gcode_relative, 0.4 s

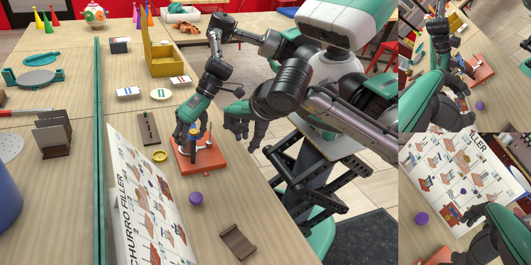R 552 26 185, -1 -1 -100, 92 39 -1, 57, tips 14 11 124, 24 83 126, 6 83 125, -10 40 66, -22 39 60. L 484 217 315, 0 1 -100, -3 100 1, 30, tips 15 -24 125, 24 -69 125, 7 -69 125, -10 -40 66, -21 -39 60. Base. Camera 736 607 690, -26 -74 -62, -95 30 4

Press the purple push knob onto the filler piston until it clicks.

T1 G91 G1 X7.7 Y70.8 Z-63.5 A-0.1 B0.0 C18.9 S57.4
T2 G91 G1 X0.0 Y0.0 Z0.0 A0.0 B0.0 C0.0 S30.0
